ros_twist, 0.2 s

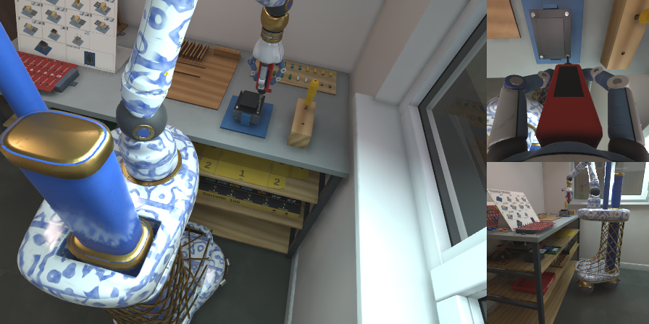R 396 -236 1070, 3 -1 -100, -52 -86 -1, 37, tips 0 -29 146, 26 15 145, -17 11 144. Base. Camera -388 -290 1628, 63 6 -78, 22 -97 10

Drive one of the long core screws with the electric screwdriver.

twist: {linear: {x: 0.000, y: 0.000, z: 0.000}, angular: {x: 0.00, y: 0.00, z: 0.00}}
gripper: {position: 0.022}
thumb: {thumb_x: 0.000, thumb_y: 0.000, thumb_z: 0.000}
index: {index_x: 0.000, index_y: 0.000, index_z: 0.000}
middle: {middle_x: 0.000, middle_y: 0.000, middle_z: 0.000}
cmd_vel: {linear: {x: 0.000, y: 0.000}, angular: {z: 0.00}}
